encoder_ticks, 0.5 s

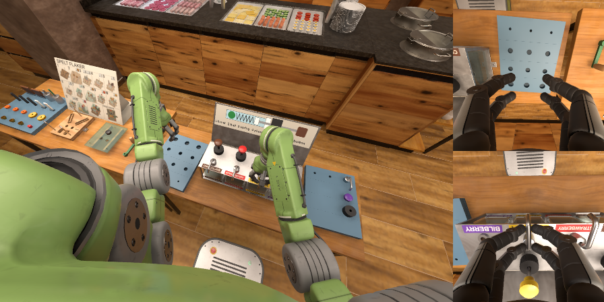R joints -26 -26 77 62 120 148 57, 419 -32 188, 0 0 -100, 3 100 0, 8, tips 18 -12 147, 18 12 147, -18 13 147, -18 -11 147. L joints 28 -4 79 36 124 143 3, 487 416 230, 0 0 -100, 4 100 0, 44, tips 18 30 146, 18 -30 147, -18 -30 147, -18 30 147. Torso joints 779. Base. Camera 100 21 833, 52 15 -84, 28 -96 0
1751,1754,2919,2754,3410,3734,2700,8,18,-12,147,18,12,147,-18,13,147,-18,-11,147,2369,2004,2943,2458,3454,3679,2083,44,18,30,146,18,-30,147,-18,-30,147,-18,30,147,779,0,0,2048

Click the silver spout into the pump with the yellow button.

1758,1783,2875,2756,3433,3704,2717,15,18,-16,147,18,16,146,-18,15,146,-18,-15,146,2369,2003,2943,2458,3454,3679,2083,44,18,30,146,18,-30,147,-18,-30,147,-18,30,146,779,0,0,2048
